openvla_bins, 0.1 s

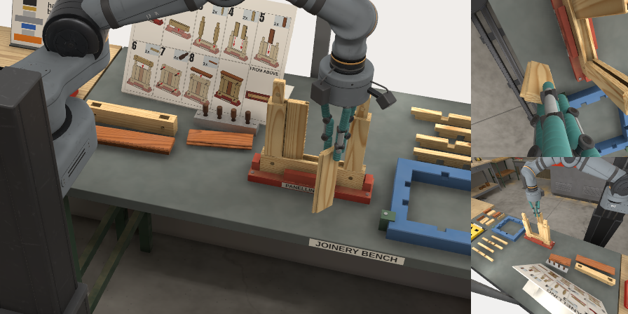R 200 -15 1461, -2 77 64, -11 -64 76, 16. Base. Camera 1914, 3 -77 -64

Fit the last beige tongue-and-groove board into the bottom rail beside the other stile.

128 124 128 128 113 114 0 128 128 128
